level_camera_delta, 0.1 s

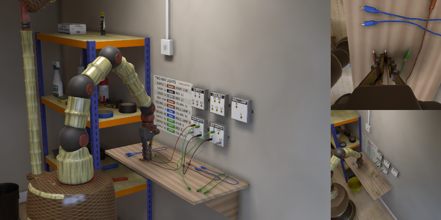R -99 834 2308, -1 100 2, 75 -1 67, 10. Base. Camera 854, 0 24 97, 100 0 0

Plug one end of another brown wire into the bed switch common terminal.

R502476499501503500490
